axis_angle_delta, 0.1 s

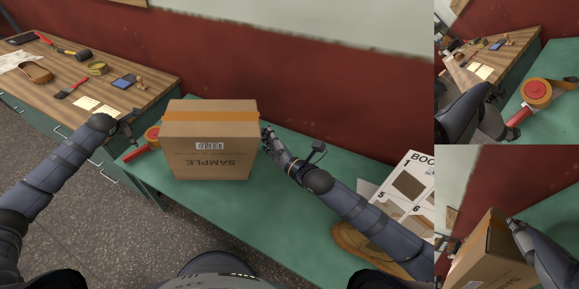R 491 -120 995, 30 95 -10, 90 -32 -29, 29, tips 55 104 75, 27 143 97, 5 153 102, -18 144 97, -40 124 84. L 603 358 898, 8 -13 -99, -86 -51 0, 70, tips 16 -5 125, 21 -90 125, 4 -89 125, -12 -90 121, -27 -90 109. Base. Head 0 52. Camera 125 0 1461, 62 0 -79, 0 -100 0

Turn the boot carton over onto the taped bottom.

right position: 0.0 0.0 0.0; gripper: 2.9; thumb: 0.0 0.0 0.0; index: 0.0 0.0 -0.1; middle: 0.0 0.0 0.0; ring: 0.0 0.0 0.0; little: 0.0 0.0 0.0
left position: 0.0 0.0 0.0; gripper: 5.7; thumb: 5.3 -5.0 -1.8; index: 0.3 -3.5 -1.3; middle: 0.0 -3.3 -0.2; ring: -0.2 -2.0 -0.2; little: -0.4 -1.1 -0.5
base: 0.0 0.0 0.0
head: 0.1 -0.1
